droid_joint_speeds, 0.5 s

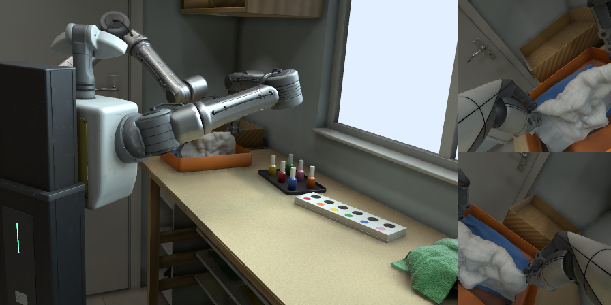R joints 97 60 -84 99 104 -49 3, 701 -124 124, 0 -1 -100, 57 82 -1, 0, tips 18 48 134, 28 57 136, 6 52 134, -11 51 131. L joints 129 27 -105 115 104 -86 157, 535 -19 103, 0 -1 -100, -57 -82 1, 0, tips 20 -55 132, 24 -70 134, 6 -60 136, -11 -61 131. Torso joints 527. Base. Camera -917 -1008 517, 85 47 -25, 50 -87 5

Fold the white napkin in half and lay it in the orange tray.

[-0.02, -0.11, -0.04, -0.07, -0.06, -0.02, 0.04, 0.99, 0.000, 0.000, 0.000, 0.000, 0.000, 0.000, 0.000, 0.000, 0.000, 0.000, 0.000, 0.000, -0.07, 0.08, -0.03, 0.04, -0.07, 0.08, -0.04, 1.00, 0.000, 0.000, 0.000, 0.000, 0.000, 0.000, 0.000, 0.000, 0.000, 0.000, 0.000, 0.000, 0.001, 0.000, 0.000, 0.000]
